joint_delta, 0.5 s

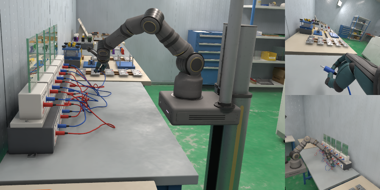R joints -16 42 -51 99 -21 34 130, 473 -316 89, 41 -30 -86, -58 -82 1, 2, tips 15 28 90, 15 47 91, 5 38 53. Torso joints 538. Base. Camera 505 1411 439, -16 -95 -26, -99 15 5

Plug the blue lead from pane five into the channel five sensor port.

R620511646485434259298498t502516492i503485490m500500500 B500500500
